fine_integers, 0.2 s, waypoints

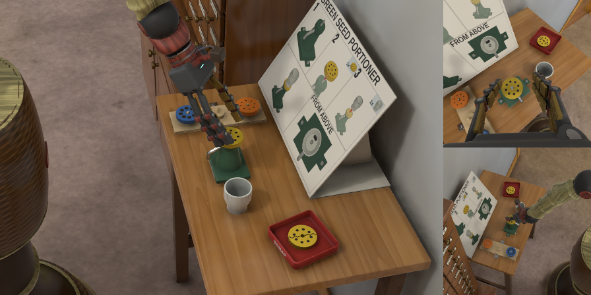R 592 -52 138, 47 -31 -82, -55 -83 0, 73. Camera 325 -1139 1122, 17 71 -68, 98 -20 3
59177,-5245,13810,27240,-8202,8504,7340

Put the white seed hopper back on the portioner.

59254,-8291,13535,28034,-8714,6578,7553
